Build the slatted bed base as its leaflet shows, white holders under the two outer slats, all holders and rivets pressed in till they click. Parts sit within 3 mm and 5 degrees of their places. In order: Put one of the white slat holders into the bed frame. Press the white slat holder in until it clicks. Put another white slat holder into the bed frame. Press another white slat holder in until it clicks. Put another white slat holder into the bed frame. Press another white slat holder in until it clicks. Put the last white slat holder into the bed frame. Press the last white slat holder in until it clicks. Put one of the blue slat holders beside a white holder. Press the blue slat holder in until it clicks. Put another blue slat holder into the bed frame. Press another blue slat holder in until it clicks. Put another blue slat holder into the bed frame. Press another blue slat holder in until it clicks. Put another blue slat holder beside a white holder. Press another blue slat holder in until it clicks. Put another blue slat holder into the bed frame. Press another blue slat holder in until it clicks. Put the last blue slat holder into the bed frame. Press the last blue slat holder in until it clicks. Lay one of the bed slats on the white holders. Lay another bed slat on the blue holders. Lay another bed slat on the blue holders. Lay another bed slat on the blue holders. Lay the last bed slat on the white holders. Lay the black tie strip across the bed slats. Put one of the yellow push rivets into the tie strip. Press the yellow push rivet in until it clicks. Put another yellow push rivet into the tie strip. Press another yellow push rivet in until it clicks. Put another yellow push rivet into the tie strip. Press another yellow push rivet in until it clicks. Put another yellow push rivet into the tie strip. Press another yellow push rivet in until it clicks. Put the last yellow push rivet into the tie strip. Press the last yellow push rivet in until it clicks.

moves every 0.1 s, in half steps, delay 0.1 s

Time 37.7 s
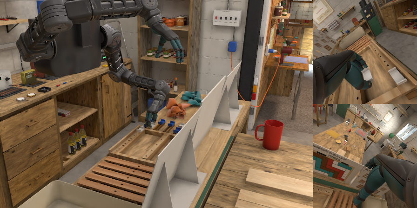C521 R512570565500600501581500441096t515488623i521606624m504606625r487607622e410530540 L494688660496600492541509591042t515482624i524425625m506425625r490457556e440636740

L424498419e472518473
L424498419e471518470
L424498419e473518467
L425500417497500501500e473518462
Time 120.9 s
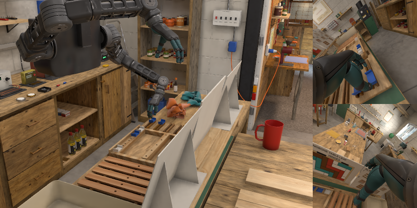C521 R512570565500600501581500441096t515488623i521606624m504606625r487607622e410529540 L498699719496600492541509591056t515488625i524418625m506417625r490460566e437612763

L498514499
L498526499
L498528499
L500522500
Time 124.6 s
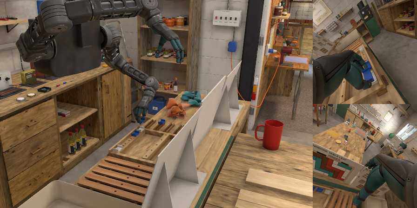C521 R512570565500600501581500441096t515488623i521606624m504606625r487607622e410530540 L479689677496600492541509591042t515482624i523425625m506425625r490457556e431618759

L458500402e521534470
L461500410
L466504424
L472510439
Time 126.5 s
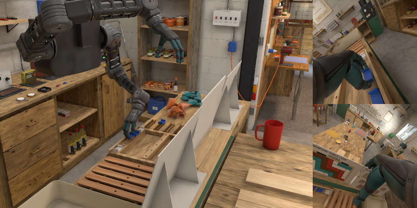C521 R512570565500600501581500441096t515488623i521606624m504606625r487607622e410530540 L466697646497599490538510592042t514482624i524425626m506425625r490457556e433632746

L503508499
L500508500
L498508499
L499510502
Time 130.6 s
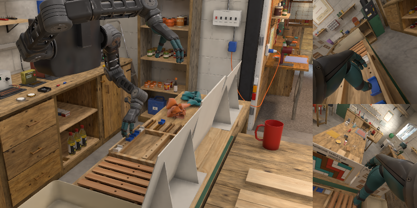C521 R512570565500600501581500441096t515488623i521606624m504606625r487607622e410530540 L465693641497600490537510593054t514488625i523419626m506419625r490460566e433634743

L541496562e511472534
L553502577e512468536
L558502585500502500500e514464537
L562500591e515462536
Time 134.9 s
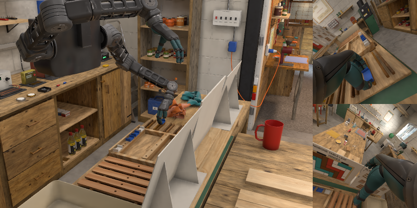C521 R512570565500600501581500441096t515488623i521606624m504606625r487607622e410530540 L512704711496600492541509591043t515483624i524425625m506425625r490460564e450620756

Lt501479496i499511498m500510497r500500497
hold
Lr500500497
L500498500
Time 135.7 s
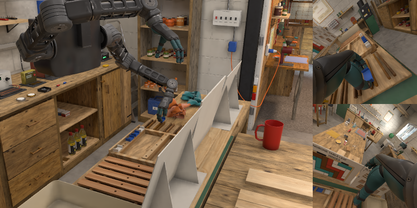C521 R512570565500600501581500441096t515488623i521606624m504606625r487607622e410530540 L512699711496600492541509591042t515482624i524425625m507425625r490459558e450619757

L492446486e489476519
L484460475
L474476460r500499499
L464488446
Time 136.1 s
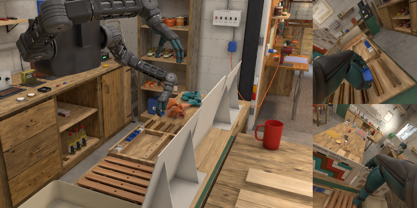C521 R512570565500600501581500441096t515488623i521606624m504606625r487607622e410530540 L510689708496600492541509591042t515482624i524425625m507425625r490458556e447614761

L453496428
L445500417
L440502410
L441500408
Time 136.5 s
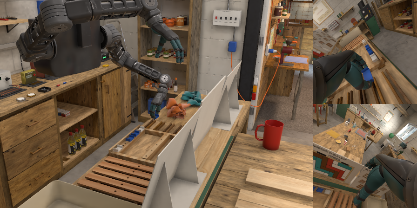C521 R512570565500600501581500441096t515488623i521606624m504606625r487607622e410530540 L500689693496600492541509591042t515482624i524425625m507425625r490457555e443616761

L441500408497498501500
L440500410
L438500409
L441498408
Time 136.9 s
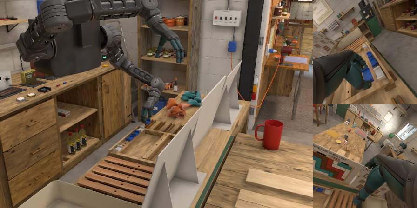C521 R512570565500600501581500441096t515488623i521606624m504606625r487607622e410530540 L487689674496600492540509591042t515482624i524425625m507425625r490457555e440619758

L441498408
L441500408
L438500409
L440500410
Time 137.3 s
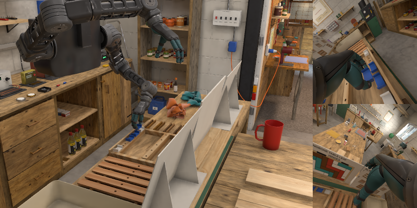C521 R512570565500600501581500441096t515488623i521606624m504606625r487607622e410530540 L475689655496600492540509591042t515482624i524425625m507425625r490457555e440625753

L444500415498498499500e483544452
L449500422e480542450
L456504435e483534456
L466510449e488526464
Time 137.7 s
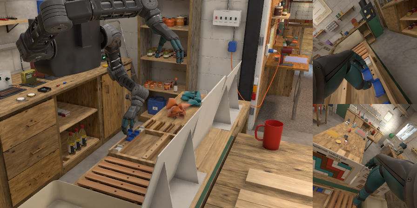C521 R512570565500600501581500441096t515488623i521606624m504606625r487607622e410530540 L463689638497600491539509592042t515482624i524425625m507425625r490457555e437634743

L477524467e489518471
L486534481
L493534492
L497526496
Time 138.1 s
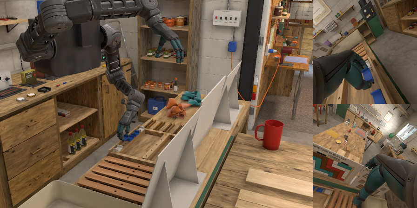C521 R512570565500600501581500441096t515488623i521606624m504606625r487607622e410530540 L459694631497600491539510592042t515482624i524425625m507425625r490457555e435638737

L500514500t503479495m499510497
hold
hold
L500500500
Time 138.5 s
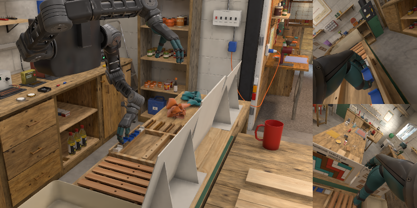C521 R512570565500600501581500441096t515488623i521606624m504606625r487607622e410530540 L459697631497600491539510592042t516482624i524425625m506425625r490457555e435639736

hold
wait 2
L500502500501504498500t501479496
L500504500501508498500
L502504501
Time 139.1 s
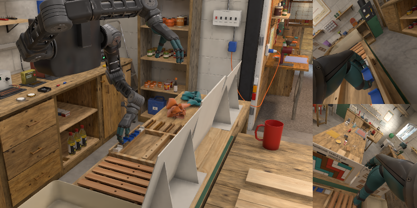C521 R512570565500600501581500441096t515488623i521606624m504606625r487607622e410530540 L459697631497600491541509591042t516482624i524425625m506425625r490457555e435639736

L500506500
L500508500
L500508500
L500508500
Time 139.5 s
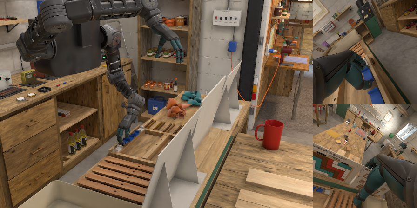C521 R512570565500600501581500441096t515488623i521606624m504606625r487607622e410530540 L459699631497600491542509590042t516482624i524425625m506425625r490457555e436639736

L498508499
L498506499
hold
Lt500479496i500510498
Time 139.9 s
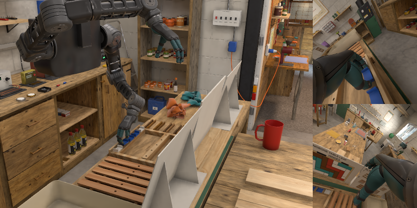C521 R512570565500600501581500441096t515488623i521606624m504606625r487607622e410530540 L459700631497600491542509590042t515482624i524426625m506426625r490457555e436639736

hold
L500502500t500484497i500507499m500507498
L500504500t501494500i499502500m500502500
L500506500t501501500i499499500m500499500
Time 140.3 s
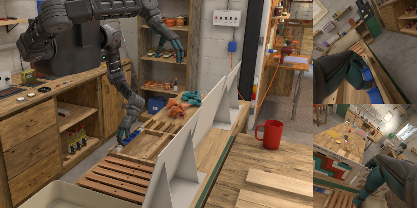C521 R512570565500600501581500441096t515488623i521606624m504606625r487607622e410530540 L459700631497600491542509590042t514483624i524426625m506425625r490457555e436639736

L498506499t501503500i500497500m500497500
Lt501503500i500496500m500497500
L500494500
L500484500t500501500i500499500r500501502
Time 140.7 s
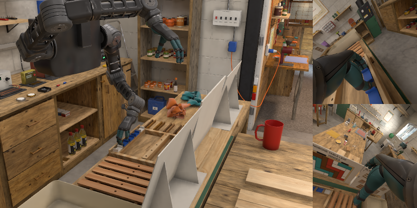C521 R512570565500600501581500441096t515488623i521606624m504606625r487607622e410530540 L459701631497600491542509590049t515486625i524422625m506422625r490457555e436639736

L500474496r500502504
L496472486m500499500r500501505
L490482469r500501505
L484498459t499499500r500501506e492520464
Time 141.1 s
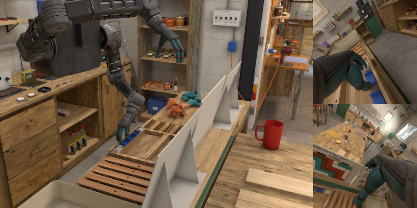C521 R512570565500600501581500441096t515488623i521606624m504606625r487607622e410530540 L459696629497600491542509590050t516486625i524421625m506421625r490459560e437639736

L487514470r500501505e491516470
L493522487e494508485
L500526500e498502495
L500526500r500500501e498502495
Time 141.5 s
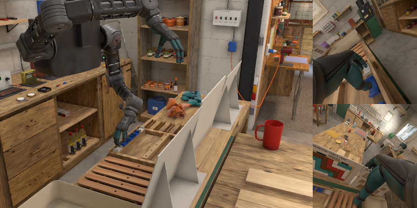C521 R512570565500600501581500441096t515488623i521606624m504606625r487607622e410530540 L456699624497600492542509590049t515485625i524421625m506421625r490460565e435642730

L500522500
L499522502
L499524502
L496526503
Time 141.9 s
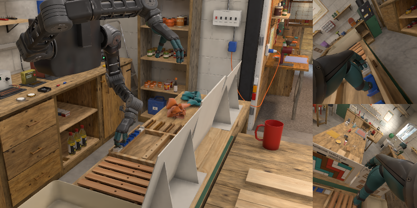C521 R513570565500600501581500441096t515488623i521606624m504606625r487607622e410529540 L457701624498600492542508590050t516486624i524421625m506421625r490460566e435643730

hold
hold
L495514504496502503500t497499501
L495504504
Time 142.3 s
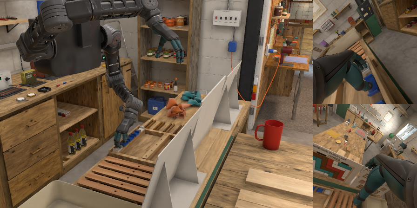C521 R513570565500600501581500441096t515488623i521606624m504606625r487607622e410530540 L457701624498600493542507590050t517486624i524421625m506421625r490460566e435643729

L498488504t497500501
L499474502
L500464500t500500499
L500460500t501500499
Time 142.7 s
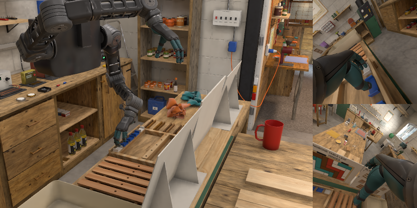C521 R512570565500600501581500441096t515488623i521606624m504606625r487607622e410530540 L456698624497600492543508590049t513485625i524421625m506421625r490460566e436642730

L500458500e498498504
L500456500e497498501
L500466500t501500500
L502476501
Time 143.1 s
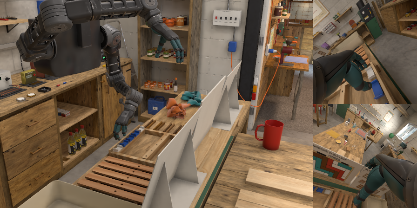C521 R512570565500600501581500441096t515488623i521606624m504606625r487607622e410530540 L456689624497600491543509590049t514485624i524421625m506421625r490460566e436642731

hold
L501496498
hold
hold
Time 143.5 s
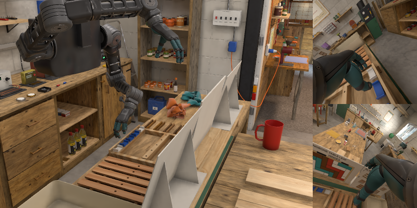C521 R512570565500600501581500441096t515488623i521606624m504606625r487607622e410530540 L457687624497600491543509590049t515485624i524421625m506421625r490460566e437642732

B501499500
B502492498
B504479495
L495500497 B507465490
B510452487
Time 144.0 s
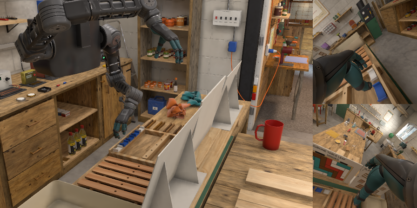C521 R511570561500600501581500441096t515488623i521606624m504606625r487607622e408529536 L455687622497600492543509590049t515485624i524421625m506421625r490460566e436642728

B512444484
B514439483
B515440483
B515444485
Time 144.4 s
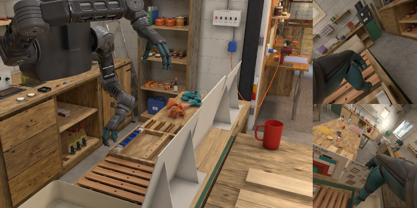C521 R497570535500600501578500437096t515488623i521606624m504606625r487607622e394529515 L444687598496600492547509588049t515485624i524421625m506421625r490460566e430642706

B513453487
B510465490
B506480494
hold
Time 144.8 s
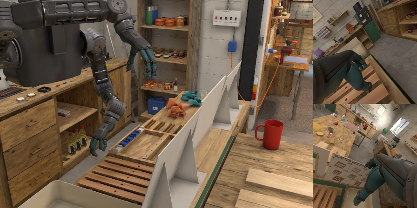C521 R485570511500600501576500434096t515488623i521606624m504606625r487607622e381530495 L434687575496600492550509586049t515485624i524421625m506421625r490460566e424642684

hold
hold
hold
hold
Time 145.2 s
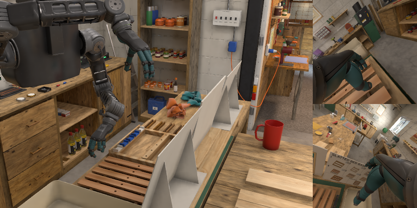C521 R485570510500600501575500434096t515488623i521606624m504606625r487607622e380530494 L434687575496600492551509586049t515485624i524421625m506421625r490460566e424642683

hold
L509502487t500496500i500504500m500503500
L521504470500498500500i500502500m500501500
L532506449503496499500t501490499i500505499m500505499r500500498
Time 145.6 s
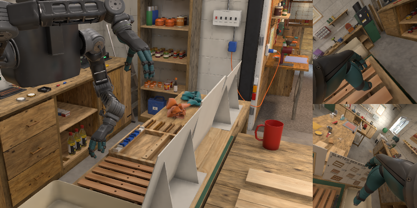C521 R484570510500600501575500434096t515488623i521606624m504606625r487607622e380530494 L435687573496600492551509586046t515484624i524423625m506422625r490460566e425642682

L541510438503494499500t500497500i500502500m500502500r500500499
L550512425503494499500t500491499i499506499m500505499r500500498e527526419
L556512419501494498500t499503501i500499501m500500501r500500501e529522411
L557512413501494498500e532516408
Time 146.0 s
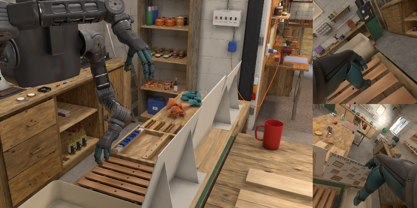C521 R484570510500600501575500434096t515488623i521606624m504606625r487607622e380530494 L444689559497600494547507588034t515476624i523428625m506427624r490460564e430647669

L558512415503494499500e535508407
L555512416503494499500i500499500e551498416
L554512418501494498500e559490425
L552510426502494496500e557486433
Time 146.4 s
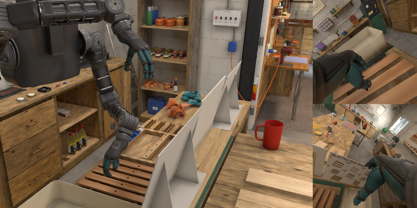C521 R484570510500600501575500434096t515488623i521606624m504606625r487607622e380529494 L456692542497600496544505590041t515481625i524425626m506425626r490460566e438649650

L542510436501496498500e554482443
L532514449501496498500e552478460
L526520464e543480471
L517530477500498500500e521488479
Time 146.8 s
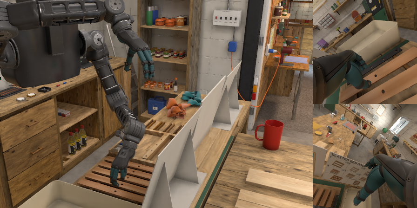C521 R484570510500600501575500434096t515488623i521606624m504606625r487607622e380530494 L465694529499600497541503591041t515481625i524425626m506425626r490460566e449645637

L507538488e503496486
L502534496e501498494
L500524500e507498499
L502512501
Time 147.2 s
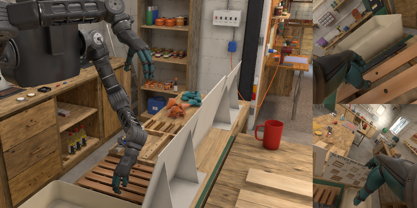C521 R484570510500600501575500434096t515488623i521606624m504606625r487607622e380529494 L466701527498600497540504591041t515481625i524425626m506425626r490460566e452643634

hold
hold
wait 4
L500508500500498500500
L502514501
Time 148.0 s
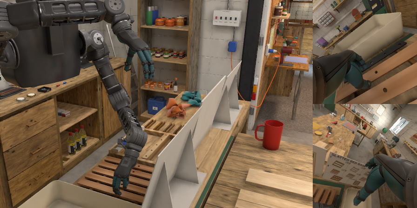C521 R484570510500600501575500434096t515488623i521606624m504606625r487607622e380530494 L466702527499600497540504591041t515481625i524425626m506425626r490460566e453643634

L502518501
L502516501
L500514500
L500512500
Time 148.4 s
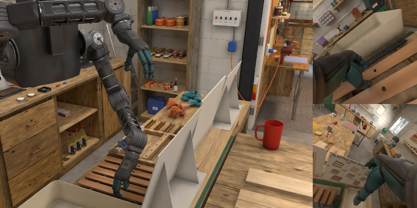C521 R484570510500600501575500434096t515488623i521606624m504606625r487607622e380530494 L467705527499600497540504592041t515481625i524425626m506425626r490460566e453643633

L500510500
L500508500
Lt501501500
L500502500
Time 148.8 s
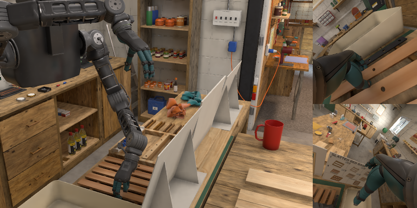C521 R484570510500600501575500434096t515488623i521606624m504606625r487607622e380530494 L467707527499600497540504592040t515480625i524425626m506425626r490460566e452643633

Lt500494500i500506500m500505500
Lt500495500
Lt500495500i500506500m500506500
Lt501493499i500503499m500503499
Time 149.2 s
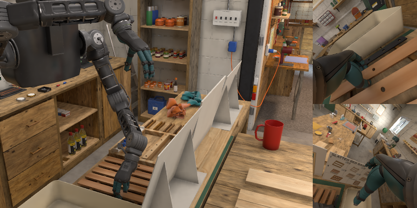C521 R484570510500600501575500434096t515488623i521606624m504606625r487607622e380530494 L467707527499600497540504592035t515479625i524429626m506429626r490460566e452643633

Lt502479495i499509498m500508497r500500498
Lt503467489i498515496m499514494r500500497
Lt503466487i498517495m499516494
L500500500t503465487i498519495m499517494r500500497
Lr500500497
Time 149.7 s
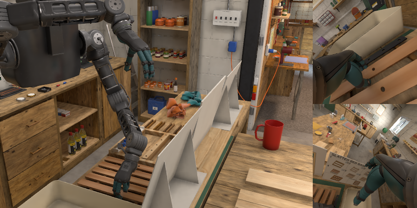C521 R484570510500600501575500434096t515488623i521606624m504606625r487607622e380530494 L467708527499600497540504592032t515476624i524429626m506429625r490460563e452643633

hold
Lr500500497
hold
Lr500499497
hold
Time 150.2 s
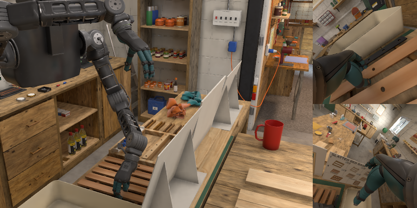C521 R484570510500600501575500434096t515488623i521606624m504606625r487607622e380530494 L467708527499600497540504592032t515476624i524429626m506429625r490460559e452643633

L502500501
Lr500499499
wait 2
L500480500r499499499
L500458500
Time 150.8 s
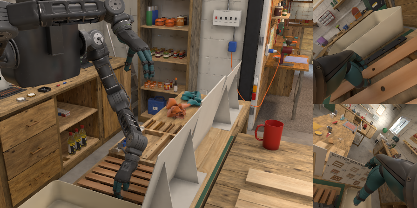C521 R484570510500600501575500434096t515488623i521606624m504606625r487607622e380530494 L467707527499600497540504592032t515476624i524429626m506429625r490458556e452643633

L502440501
L503434504
L506440515
L512456527503500499500
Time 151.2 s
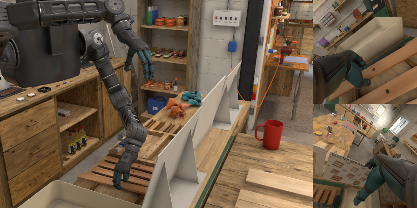C521 R484570510500600501575500434096t515488623i521606624m504606625r487607622e380530494 L467695528499600496540504592032t515476624i524429626m506429625r489457556e454643635

L521476546
L530488562503500499500
L537496582505500498500
L544498595505500498500
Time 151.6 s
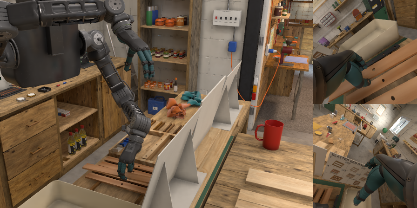C521 R484570510500600501575500434096t515488623i521606624m504606625r487607622e380530494 L472690538500600498539502592032t515476624i524429626m506429625r489457556e457642644

L546500603505500498500
L549502607505500498500
L548502604505500498500
L549500602505500498500
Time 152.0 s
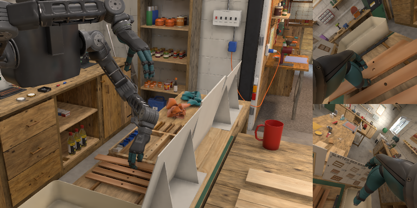C521 R484570510500600501575500434096t515488623i521606624m504606625r487607622e380530494 L482690560502600502539498592032t515476624i524429626m506429625r489457556e460639661

L546500603507500499500e504470571
L548500604507500499500
L546500603505500498500
L548500604506500497500
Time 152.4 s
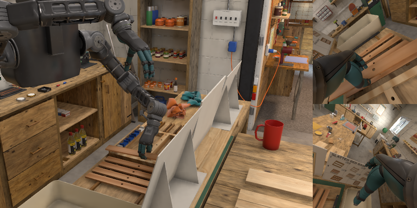C521 R484570510500600501575500434096t515488623i521606624m504606625r487607622e380529494 L491690581503600506539494592032t515476624i524429626m506429625r489457556e462632676

L547500606506500497500
L548500604505500498500
L548500604505500498500
L548502604507498499500
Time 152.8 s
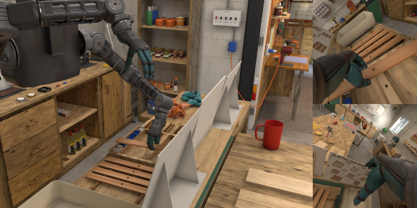C521 R484570510500600501575500434096t515488623i521606624m504606625r487607622e380529494 L501690603504599509539490591032t515476624i524429626m506429625r489457556e462623690

L548502604508498498500
L548500604506500497500e495462538
L548498604505500498500
L545500605505500498500
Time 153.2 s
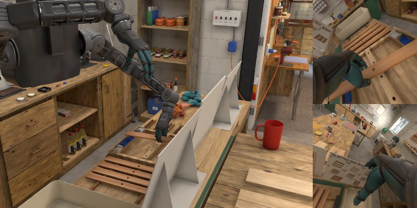C521 R484570510500600501575500434096t515488623i521606624m504606625r487607622e380530494 L511690625506599513538485591032t515476624i524429626m506429625r489457556e462614699

L547500601505500498500
L544500598505500498500
L539500587505500498500
L533502573505500498500
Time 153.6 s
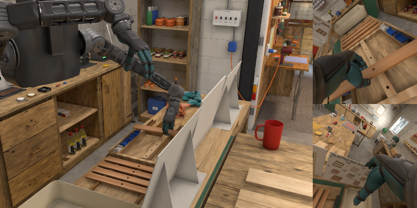C521 R484570510500600501575500434096t515488623i521606624m504606625r487607622e380530494 L521690645507598516538482591032t515476624i524429626m506429625r489457556e461608704

L525508555505500498500
L518514537
L509520521t505466487i498519494
L502522508
